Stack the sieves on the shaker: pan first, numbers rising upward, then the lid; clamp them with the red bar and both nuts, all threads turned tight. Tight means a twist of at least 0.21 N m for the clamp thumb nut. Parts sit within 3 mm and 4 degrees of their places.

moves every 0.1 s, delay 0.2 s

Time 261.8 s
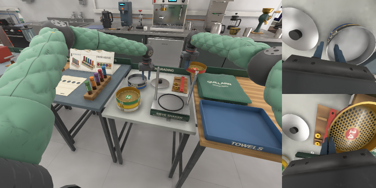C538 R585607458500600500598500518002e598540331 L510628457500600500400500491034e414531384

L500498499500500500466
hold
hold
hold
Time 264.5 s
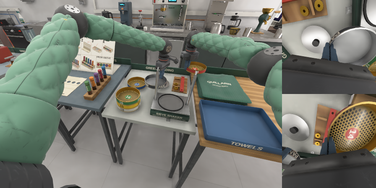C538 R585607459500600500598500518002e597541331 L543615439500600500449500414002e435517384

L521506454500482500500
L511507449500490500500
L501505451e502500500
L496503462e500501500
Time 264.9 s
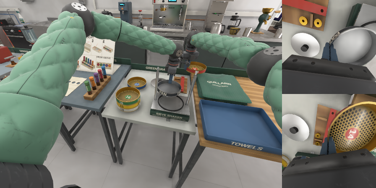C538 R584607459500600500598500518002e597541331 L551617422500600501474501403002e438515383

L496501475e500504501
L497499488e502508503
L499498496e505508503
L500498499499500500500e506508503
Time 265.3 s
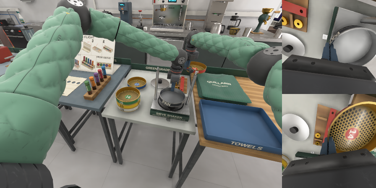C538 R585606459500600500598500518002e597541331 L550619408500600501475501403002e436513383

L500498499
hold
hold
L500503498
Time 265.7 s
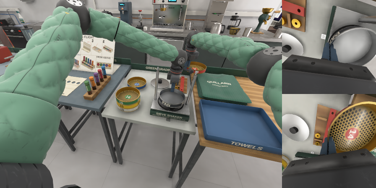C538 R585607459500600500598500518002e597541331 L550619408500600500475500403002e436513383

L500509498
L500510498
L501507499
L501503499
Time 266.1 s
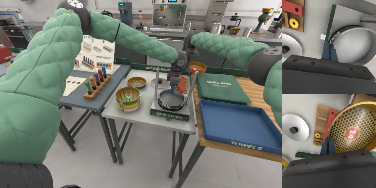C538 R585607459500600500598500518002e597541331 L550623408500600500474500403002e436515383

hold
hold
hold
L500500498
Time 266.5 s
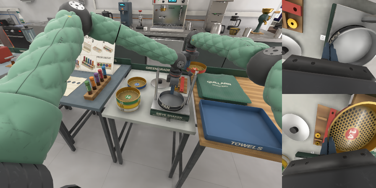C538 R585607459500600500598500518002e597541331 L550624408500600500474500403002e437516384

hold
L499500498
hold
hold
hold
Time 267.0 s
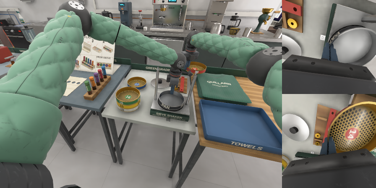C538 R585607459500600500598500518002e597541331 L549623408500600500474500403002e436515384

L500498499
hold
hold
hold
L500498498500500500532
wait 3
